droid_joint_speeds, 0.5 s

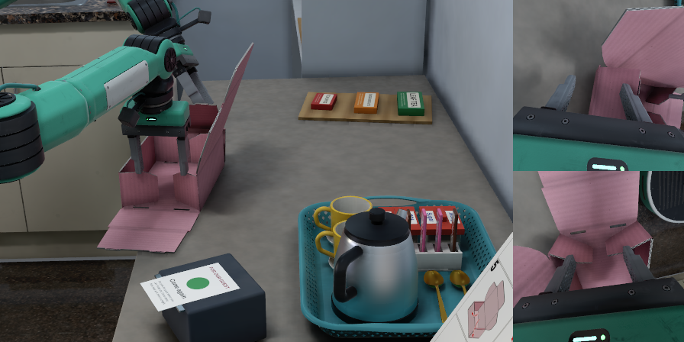R joints 92 31 -90 100 -87 84 -12, 577 -71 879, 2 12 -99, -99 15 0, 71. L joints 115 46 -118 112 80 -44 70, 637 156 922, 49 -33 -81, -14 -94 31, 67. Torso joints 512. Base. Camera 772 -1410 1460, -2 91 -41, 100 1 -3

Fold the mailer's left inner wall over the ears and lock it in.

[0.00, 0.05, 0.00, 0.03, 0.00, 0.00, -0.02, 0.34, 0.00, 0.00, 0.00, 0.00, 0.00, 0.00, 0.00, 0.39, 0.000, 0.000, 0.000, 0.000]
